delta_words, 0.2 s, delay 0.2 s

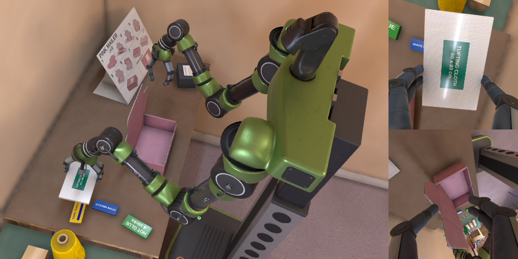R 5 1098 1098, 1 88 -48, 85 -26 -47, 55, tips 0 -36 145, 12 36 146, -12 36 147. L -249 1196 670, -15 99 -8, -98 -15 9, 103, tips 0 59 146, 12 -60 147, -12 -61 146. Base. Camera 1372, 11 79 61, 99 -14 0

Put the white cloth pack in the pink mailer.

R right 0 tipaway 0 open 1t500500500i500500500m500500500 L right 101 up 58 away 17 tipaway 2 close 15t500485502i500516502m500512502 B500500500
